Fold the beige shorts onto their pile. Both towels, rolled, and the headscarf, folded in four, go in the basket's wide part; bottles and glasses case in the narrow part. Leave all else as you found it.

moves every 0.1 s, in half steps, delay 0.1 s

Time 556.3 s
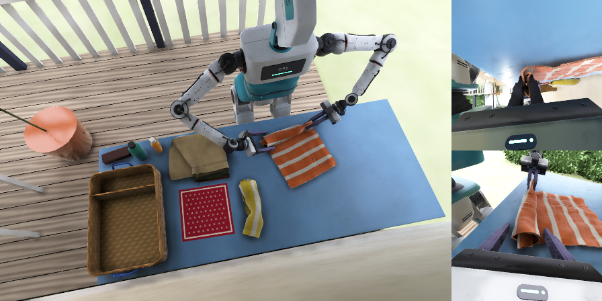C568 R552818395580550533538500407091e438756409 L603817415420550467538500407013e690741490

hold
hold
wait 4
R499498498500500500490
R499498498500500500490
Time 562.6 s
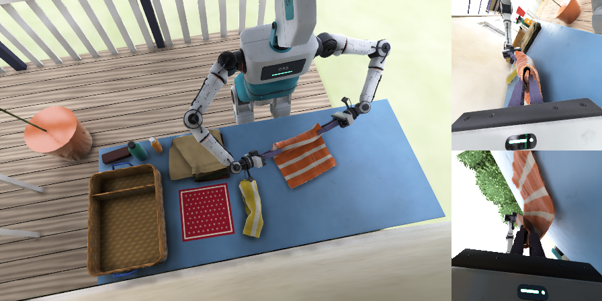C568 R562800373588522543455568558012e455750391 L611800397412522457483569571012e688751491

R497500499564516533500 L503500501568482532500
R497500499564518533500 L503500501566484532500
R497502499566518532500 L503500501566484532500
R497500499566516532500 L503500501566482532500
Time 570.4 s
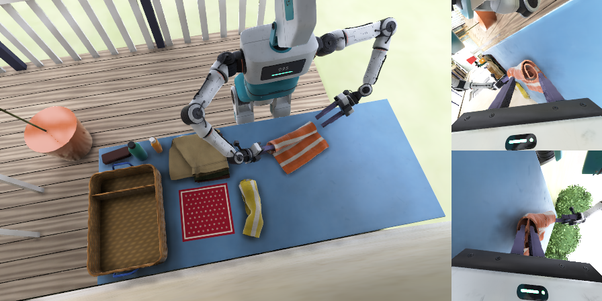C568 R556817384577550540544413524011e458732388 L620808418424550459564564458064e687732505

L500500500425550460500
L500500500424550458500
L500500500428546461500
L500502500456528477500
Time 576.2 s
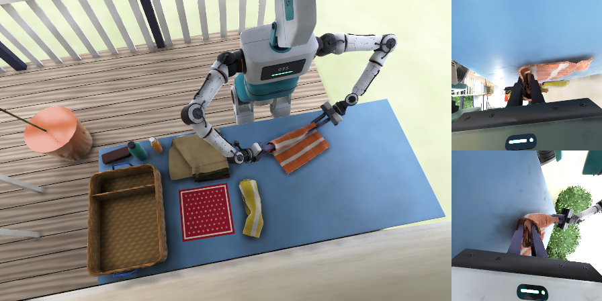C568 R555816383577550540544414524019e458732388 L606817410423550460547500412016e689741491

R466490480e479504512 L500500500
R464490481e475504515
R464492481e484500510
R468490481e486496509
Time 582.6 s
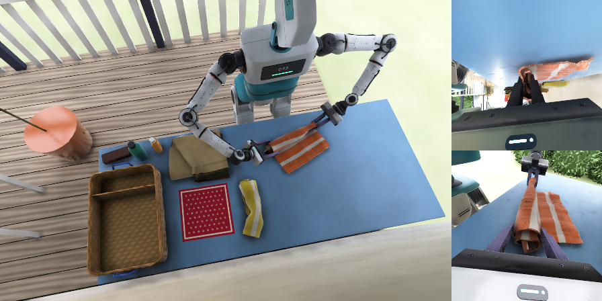C568 R557817385576550541547500412064e448761400 L606817410423550460547500412016e690741491

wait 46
R500500500500500500490
R500498500500500500490
R500498500500500500490
R500498500500500500490
R500500500500500500490
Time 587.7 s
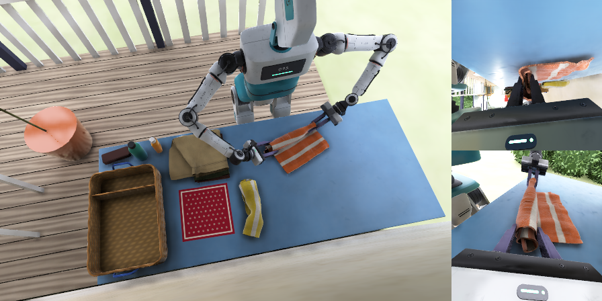C568 R557817385576550541547500412053e448761400 L606817410423550460547500412016e690741491

R499500498500500500490
R499502498500500500490
R500502500500500500495
R501500502
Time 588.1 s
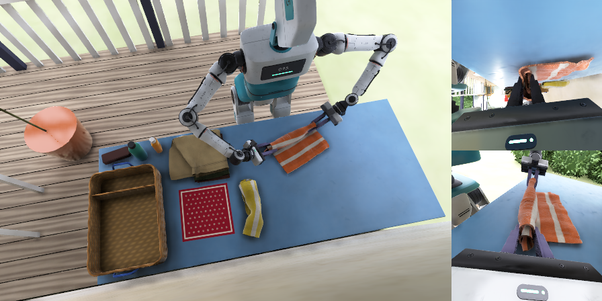C568 R557817385576550541547500412032e448761400 L606817410423550460547500412016e690741491

hold
hold
R500500500500500500490
R500498500500500500490
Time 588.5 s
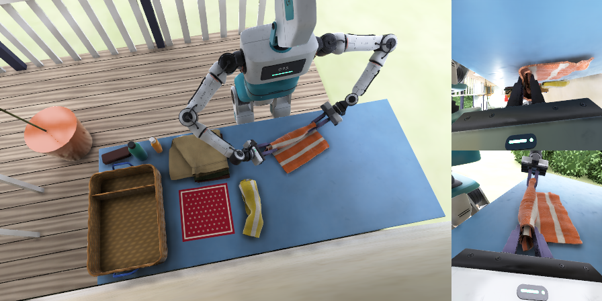C568 R557817385576550541547500412024e448761400 L606817410423550460547500412016e690741491

R499500498500500500490
R499500498
hold
hold
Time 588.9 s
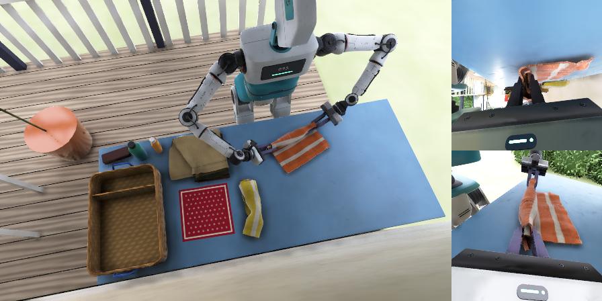C568 R557817385576550541547500412017e448761400 L606817410423550460547500412016e690741491

hold
R500502500500500500496
hold
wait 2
R502490495513506502500 L502490495499500504500
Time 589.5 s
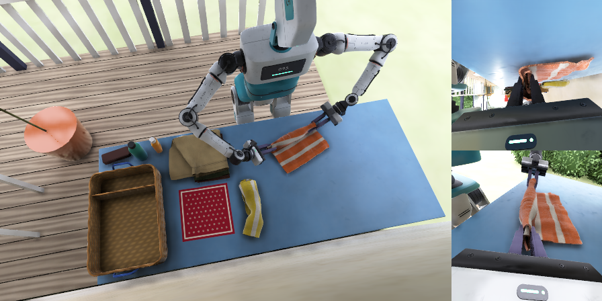C568 R557817385577550541547500412016e448761400 L606817410423550460547500412016e690741491

R503478490527514504500 L507480489499500509500
R504474488533516504500 L509476489498500511500
R505474490533516504500 L507474489498498513500
R505474490533516504500 L506474487498498513500
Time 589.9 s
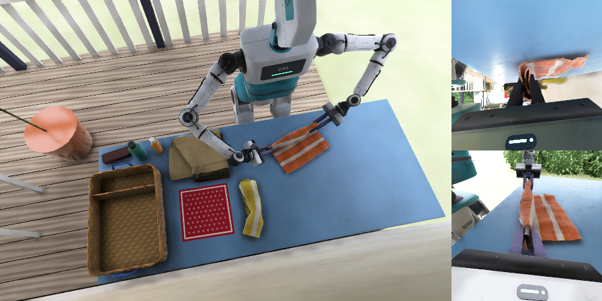C568 R558813383579544543539519410016e449761400 L607813408420544459547502412016e689741491

R504476488533516504500 L506474487498500513500
R504478486530516502500 L507478483503500514500
R504482486528516503500 L507482478507500514500
R503484484529514505500 L509484478509500514500
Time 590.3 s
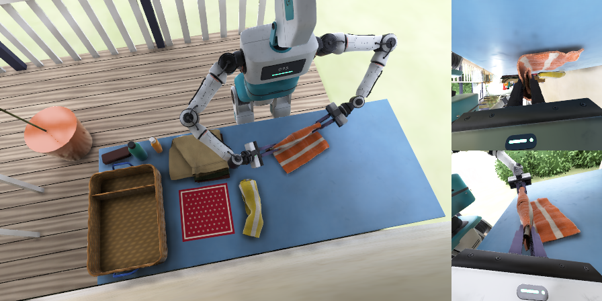C568 R559807381583536542527541413016e449761400 L608808405416536459547508412016e689743490

R502484482529514505500 L509484478511498513500
R502484482529514505500 L509484478511498513500
R502484482531514504500e502494495 L509486478509500514500
R503484484529514505500 L511486475509500514500
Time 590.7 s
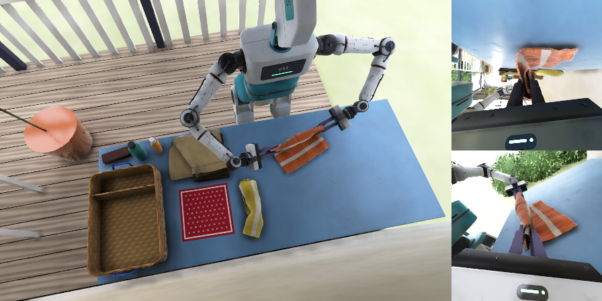C568 R560804377586529541516560422016e450761398 L610804399413531461546520413016e689747487

R502484482529514505500 L511484475511500513500
R501484483529514505500 L509484478511500513500
R501486483527514504500 L509484478509498514500
R500492487517510501500 L508492487505498509500
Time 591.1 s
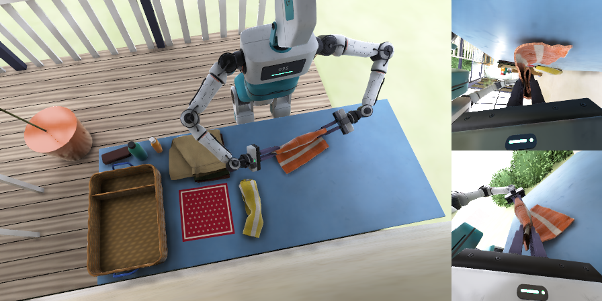C568 R561800374589524538507577436016e450760398 L612801394410524464543531415016e688751484

R498498494506504500500
hold
hold
hold
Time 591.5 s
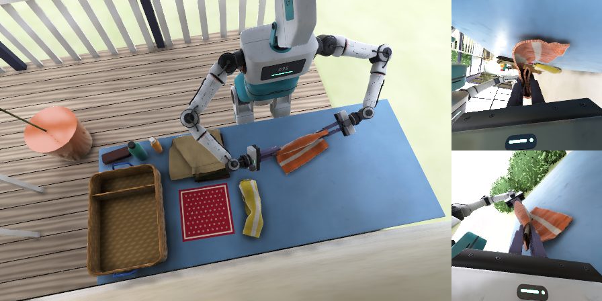C568 R561800373590522537505580440016e450760398 L612800393410522463542533416016e688752483

R497500499527506512500 L501500502529494511500
R497500499554514522500 L501500502558486522500
R499500498564516527500 L503500501569482527500
R498500501566518526500 L503500501569482527500
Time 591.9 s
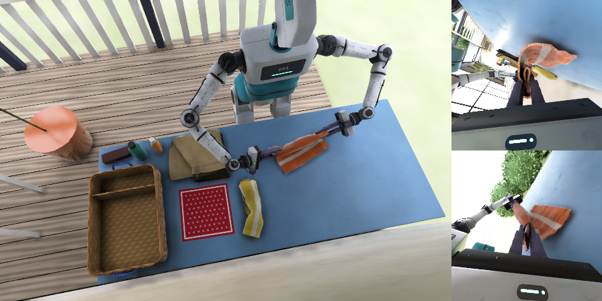C568 R561800373590522537490595469016e451758397 L612800393410523464542565436016e688752483

R497500499566518526500e499478492 L503502501569484527500
R497502499567516528500 L503500501569484527500
R497500499567516528500 L503500501569482527500
R497500499565518529500 L503502501569482527500
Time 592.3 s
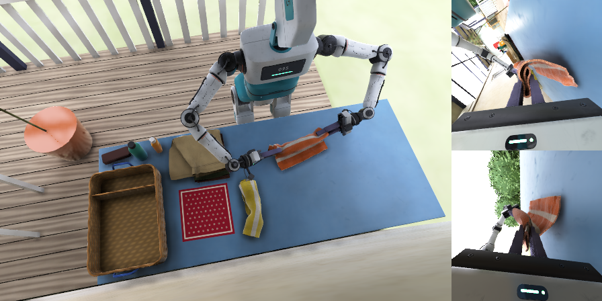C568 R561800373590522537469593520016e451754395 L612800393409522464530594483016e688752483

R497500497564518527500 L503502501569482527500
R497502499566518526500 L502500499569482527500
R497502499567516528500 L503500501568482525500
R497502499567516528500 L503500501568484525500
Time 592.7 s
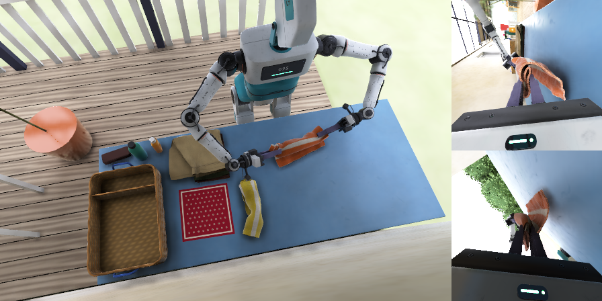C568 R561800373591522537459564565016e451752394 L612800393410522464509593535016e688752483

R497500499567516528500 L503500501569484527500
R497500499565516529500e504476492 L503500501569482527500
R497500499565516529500 L503502501570482527500
R497502499567518528500 L503502501570482527500
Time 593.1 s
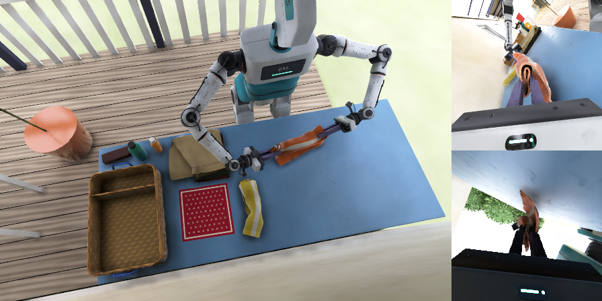C568 R561799373590522537460516590016e453748393 L612800393409522464485563576015e688752483

R497504499567518528500 L503502501569482527500
R498502501565516529500 L503500501568482525500
R498500501564516527500 L503500501569484527500
R498500501566516526500e509476490 L503500501569484527500
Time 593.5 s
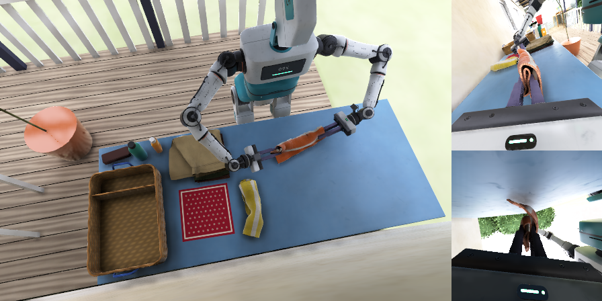C568 R561800373591522536474463589016e453745391 L612800393409522464466513593015e688752483

R498500501567516528500 L501502502569482527500e499504504
R498500501567516528500 L502502499568482525500
R498500501566516526500 L502500499568484525500
R500500500566516526500 L500500500569484527500
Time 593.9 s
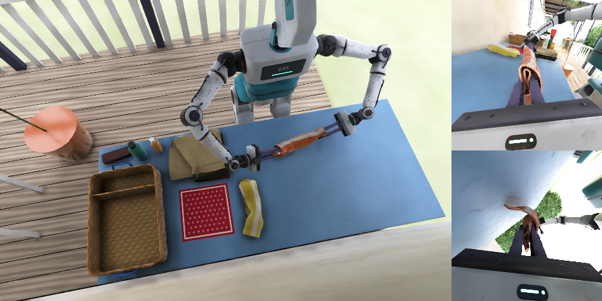C568 R561800373591522536496421561016e455740390 L612800393410522464457459581015e688752483

R500502500566514526500e507496496 L501500502569482527500
R500500500566514526500 L501500502569482527500
R498500501566516526500 L500498500569484527500
R500498500566516526500 L500500500569484527500
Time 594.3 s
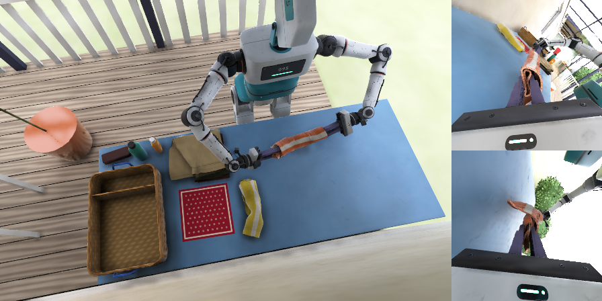C568 R561800372591522536518403515016e457738388 L612800393410522463463417542015e688752484

R501500502567516528500 L500500500568484525500
R500500500562514525500 L500500500562484525500
R498500501537510515500 L500500500539490516500
R500500500513504506500
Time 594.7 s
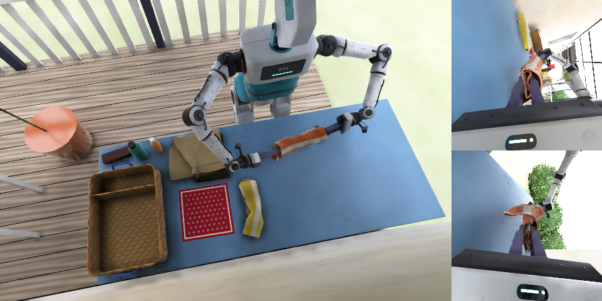C568 R561800373590523536534410473016e459735387 L612800393410522463476403500015e688752484

R500500500503500501500
hold
hold
hold
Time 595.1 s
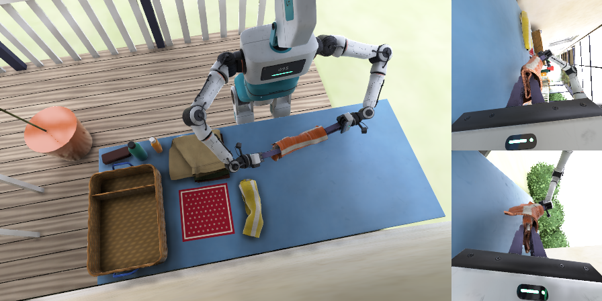C568 R561800373590523536534410472016e459735387 L612800393410523463476403500015e688752484

hold
hold
hold
hold
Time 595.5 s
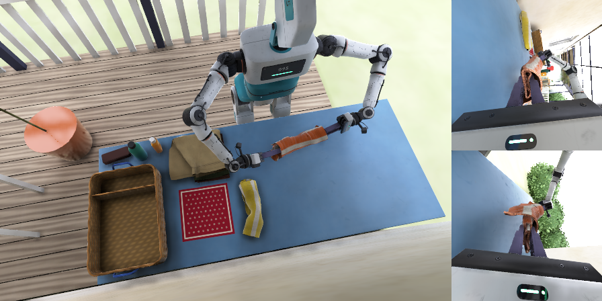C568 R561800373590523536534410472016e459735387 L612800393410522463476403500015e688752484

hold
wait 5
R500502494492500501500 L503502490492504494500
R501504489483502499500 L504504480486510490500
R502504487480502498500 L504504475483512487500
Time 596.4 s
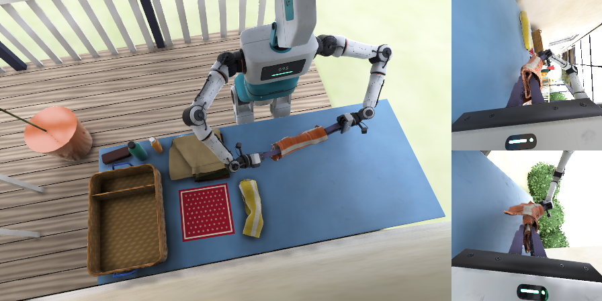C568 R561800372590525535534409476016e459734388 L613800392409523465473404504015e688754481

R502506487481500500500 L506504475481512487500
R500506487481500500500 L507504477480512486500
R501506489481502500500 L506506479483510487500
R497512503484502503500 L500512494487508487500
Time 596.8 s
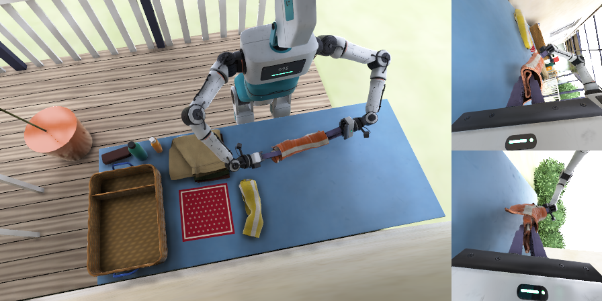C568 R562801369591529531533406490015e458734388 L614802386409528470465409520015e687756476

R491518518489502506500 L497518510494508487500
R489520525490502508500 L495520516495508487500
R490520527490502508500 L494520519495508487500
R490520527491500510500 L494522519495508487500
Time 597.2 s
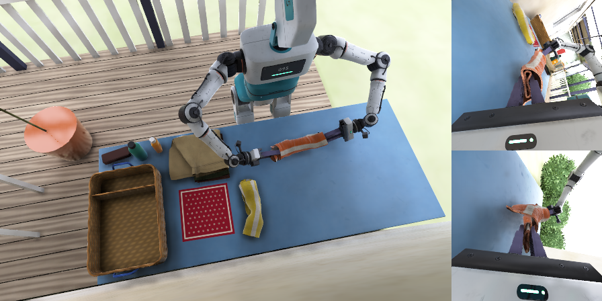C568 R560805373590535526537407498015e453733391 L613805388410535473458414528015e687756476

R490522527491500510500 L496522518495506487500
R491522529491502510500 L494520521498506488500
R489522531491502511500 L493520523497508486500
R490520533493502511500 L492520526495510487500
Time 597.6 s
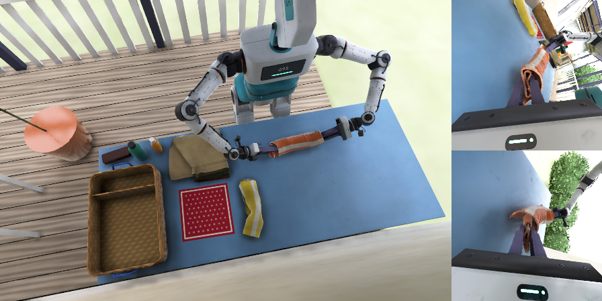C568 R558810379587543522544410503015e450731393 L611810393413543477452419532015e687755477

R488520534493502511500 L494522525495508487500
R488520532493502511500 L492522526497508486500
R489520531495502510500 L493520523497508486500
R494512519496502508500 L498512513
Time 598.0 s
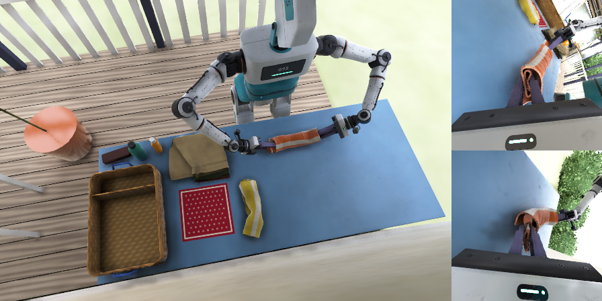C568 R556814386584551518551414507015e447729395 L609815398416551481446425538015e688754478

hold
hold
L500500500
hold
R500500500500498500511
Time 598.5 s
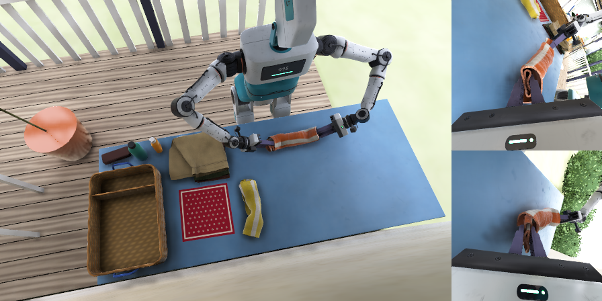C568 R555815388583553517553415508015e447729395 L609816399417552482445426539015e688753478

hold
hold
hold
hold
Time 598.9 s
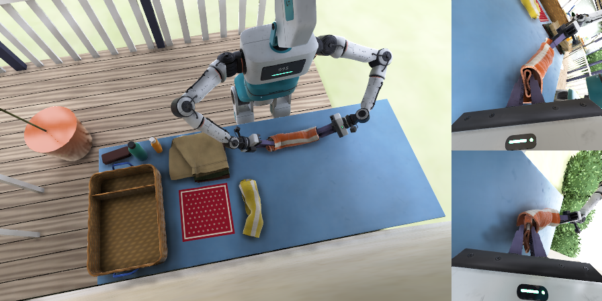C568 R555815388583553518552415508027e447729395 L609816399417552482445426539015e688753478

hold
hold
hold
R487498498
R473494495
